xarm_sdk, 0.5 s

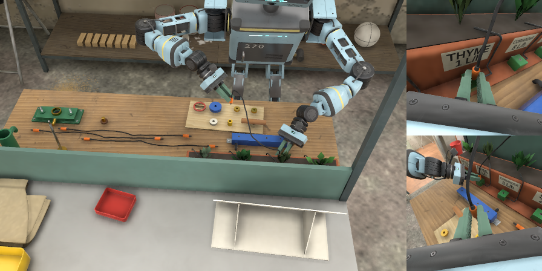R 512 -168 193, 50 70 -50, 81 -58 0, 12. L 696 50 53, 70 -51 -50, -59 -81 -1, 12. Base. Camera 1725 -200 1398, -64 -4 -77, -6 100 -1
right.set_servo_cartesian([511.7, -167.7, 192.7, 179.8, -59.8, 54.5])
right.set_gripper_position(95)
left.set_servo_cartesian([696.1, 50.1, 52.8, -179.3, -60.3, -36.9])
left.set_gripper_position(94)
base.move(0.0, 0.0, 0.0)

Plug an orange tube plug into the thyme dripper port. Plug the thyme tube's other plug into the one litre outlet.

right.set_servo_cartesian([514.9, -167.8, 191.5, 180.1, -59.7, 54.3])
right.set_gripper_position(0)
left.set_servo_cartesian([696.5, 50.7, 40.1, -179.9, -58.7, -36.1])
left.set_gripper_position(0)
base.move(0.1, 0.1, 0.0)
